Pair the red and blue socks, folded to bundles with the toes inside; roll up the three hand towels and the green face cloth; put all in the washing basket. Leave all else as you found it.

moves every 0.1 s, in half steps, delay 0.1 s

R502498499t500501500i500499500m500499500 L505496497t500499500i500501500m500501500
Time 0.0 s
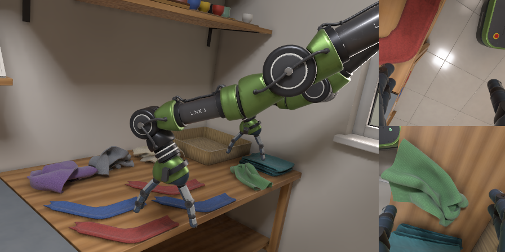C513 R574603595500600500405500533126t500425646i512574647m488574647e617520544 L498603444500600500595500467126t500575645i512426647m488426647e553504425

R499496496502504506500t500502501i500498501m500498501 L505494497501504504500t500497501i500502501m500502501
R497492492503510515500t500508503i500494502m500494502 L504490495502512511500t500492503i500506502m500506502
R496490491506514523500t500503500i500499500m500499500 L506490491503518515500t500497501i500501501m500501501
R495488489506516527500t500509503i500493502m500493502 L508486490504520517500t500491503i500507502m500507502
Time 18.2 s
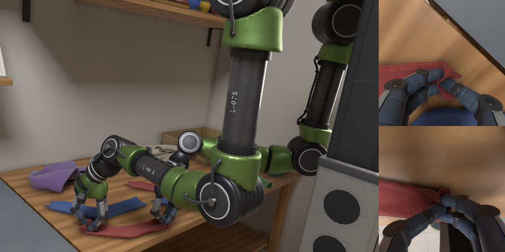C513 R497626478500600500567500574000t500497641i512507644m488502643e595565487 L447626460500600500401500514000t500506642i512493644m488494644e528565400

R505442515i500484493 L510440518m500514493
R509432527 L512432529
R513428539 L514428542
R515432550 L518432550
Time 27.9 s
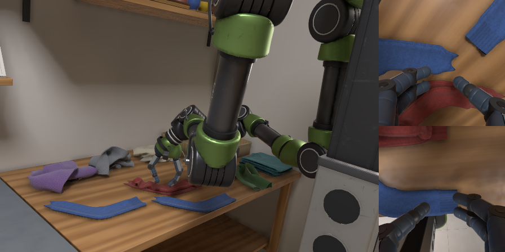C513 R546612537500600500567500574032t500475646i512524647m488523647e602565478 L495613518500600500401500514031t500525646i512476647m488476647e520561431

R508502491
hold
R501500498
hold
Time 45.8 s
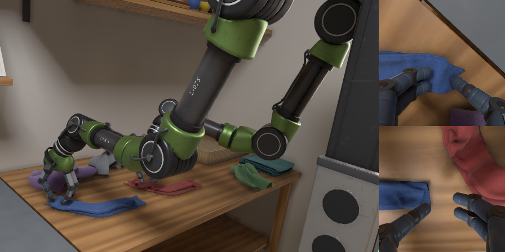C513 R480612519500600500567500574032t500475645i512524646m488524646e571561497 L415624489501600500401501514027t500522644i512478646m488477646e496558429

R521496518 Lt500503501m500499501
hold
L503500499
hold
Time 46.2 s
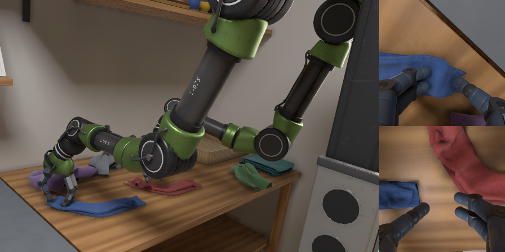C513 R484611522500600500567500574034t500474645i512525647m488525647e573561498 L415625488500600500401500514031t500525646i512476647m488476647e496558429

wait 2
L503500499
L501504498
L501506498
L501506498
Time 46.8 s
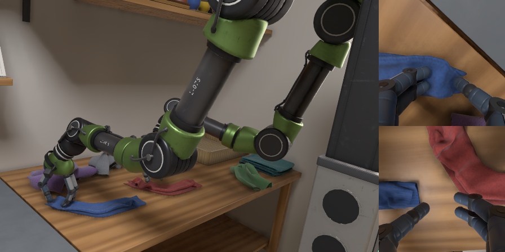C513 R484611522500600500567500574034t500474645i512525647m488525647e573561498 L415626489500600500401500514031t500525646i512476647m488476647e496558429

L503506499
Lt500499500i500501500
Lt500495498i500503499m500503499
L504504498t500490497i500507498m500507498
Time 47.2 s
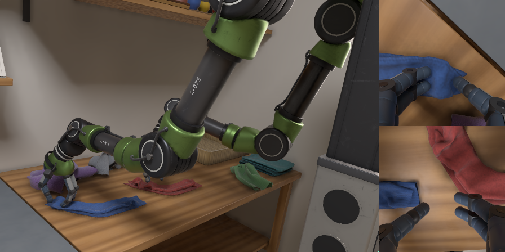C513 R484611522500600500567500574034t500474645i512525647m488525647e573561498 L415626489501600500401501514031t500525645i512477646m488477646e496558429

L506504499t500485495i500512497m500512497
L508502498t500480492i500516495m500516495
L508502498t500482492i500515495m500515495
L508502498t500488496i500511497m500511497
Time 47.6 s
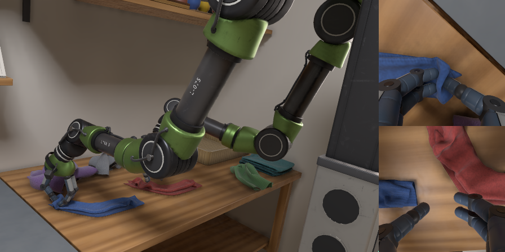C513 R484611522500600500567500574034t500474645i512525647m488525647e573561498 L416627489501600500401501514000t500507639i512490643m488490642e496558429

L507502497t500494499i500507499m500507499
L507502497
L508504498i500507498m500507498
L508506498t500492497i500508498m500508498
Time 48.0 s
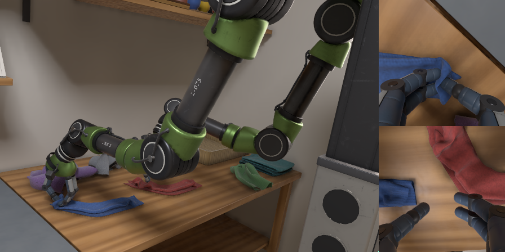C513 R484611522500600500567500574034t500474645i512525647m488525647e573561498 L417627488500600500401500514000t500506640i512491643m488492643e497558428

R502500501 L509506496
L509506496t500489495i500510496m500510496
L511506498t500485493i500512495m500512495
L511506498i500513494
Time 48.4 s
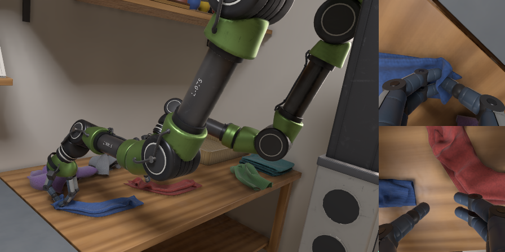C513 R484612522500600500567500574034t500474645i512525647m488525647e573561498 L417627488500600500401500514000t500507641i512492644m488493644e498559428

L511506498t500484492m500513494
L509506496
Li500514494
L507504497
